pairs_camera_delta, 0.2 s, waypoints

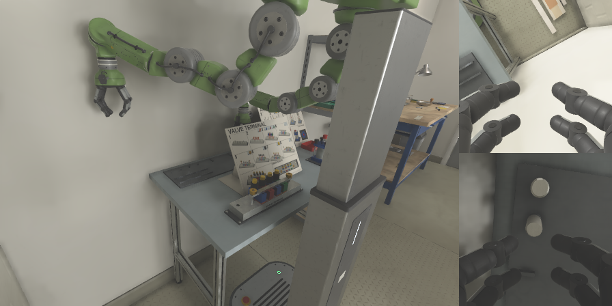R 71 -94 1337, -4 92 40, 76 29 -59, 30, tips 19 -23 146, 18 23 147, -18 23 146, -18 -23 147. L -417 -151 825, -4 91 40, -99 3 -16, 30, tips 19 23 147, 18 -23 147, -18 -23 146, -18 23 147. Base. Camera 551, 4 -92 -40

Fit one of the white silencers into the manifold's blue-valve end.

R: position x=+1 y=+29 z=+12 rotation rx=+0.7 ry=-9.3 rz=-3.9 grip=+1 middle middle_x=+0 middle_y=+2 middle_z=+0 ring ring_x=+0 ring_y=+0 ring_z=+0 | L: position x=+0 y=+0 z=+0 grip=-1 thumb thumb_x=+0 thumb_y=+0 thumb_z=+0 index index_x=+0 index_y=+0 index_z=+0 middle middle_x=+0 middle_y=+0 middle_z=-1 ring ring_x=+0 ring_y=+0 ring_z=+0 | base forward=+0 left=+0 turn_left=+0.0
